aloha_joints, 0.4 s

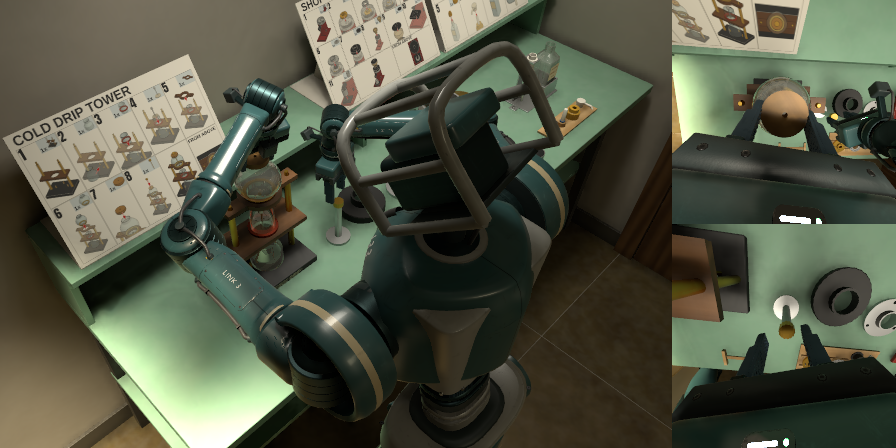R joints 65 43 -73 87 -107 89 22, 506 -244 165, -1 1 -100, 32 -95 -1, 46. L joints 87 2 -73 72 -115 94 54, 553 -57 354, 33 -7 -94, -19 -98 0, 55. Torso joints 447. Base. Camera -278 529 1244, 48 -48 -74, -70 -71 0
[1.519, 0.030, -1.266, 1.253, -2.004, 1.647, 0.951, 0.50, 1.135, 0.752, -1.270, 1.511, -1.870, 1.549, 0.385, 0.42, 0.447, 0.000, 0.000, 0.000]

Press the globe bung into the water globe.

[1.535, 0.021, -1.258, 1.236, -1.987, 1.666, 0.939, 0.40, 1.136, 0.753, -1.269, 1.512, -1.870, 1.550, 0.386, 0.42, 0.448, 0.000, 0.000, 0.000]
